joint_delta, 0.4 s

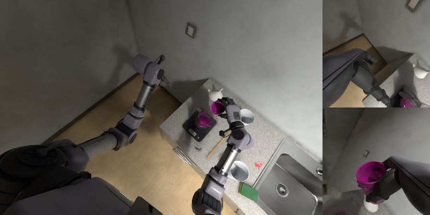R joints 13 -1 94 49 -48 -41, 617 -122 239, 44 44 -78, 71 37 61, 67, tips 15 7 127, 24 90 128, 5 88 125, -14 88 121, -37 88 109. L joints 23 0 104 9 -102 77, 565 217 300, 15 -69 -71, -48 -67 56, 96, tips 15 12 123, 26 -105 124, 5 -106 125, -16 -106 122, -40 -102 103. Torso joints 728. Base. Head 32 68. Camera 208 30 906, 31 20 -93, 53 -85 0

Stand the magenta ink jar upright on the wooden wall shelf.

R561508489438352729485t502528498i499492501m500486498r500500500l500500500 L497495505495498499500t500500500i500500500m500500500
